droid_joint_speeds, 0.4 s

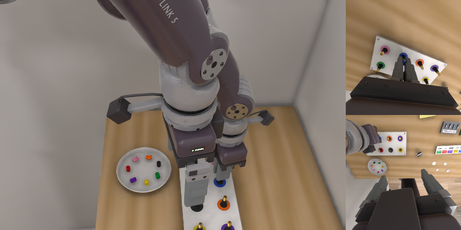R joints -27 27 30 92 0 31 27, 413 -10 258, 0 0 -100, 0 -100 0, 94. L joints -11 77 12 62 0 28 -168, 531 101 59, 1 0 -100, 2 -100 0, 9. Torso joints 875. Camera 318 -321 718, 16 67 -72, 97 -23 0

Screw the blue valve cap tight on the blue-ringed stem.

[0.00, 0.00, 0.00, 0.00, 0.00, 0.00, 0.00, 0.00, 0.00, -0.01, 0.01, 0.00, 0.00, 0.01, 0.99, 0.74, 0.000]
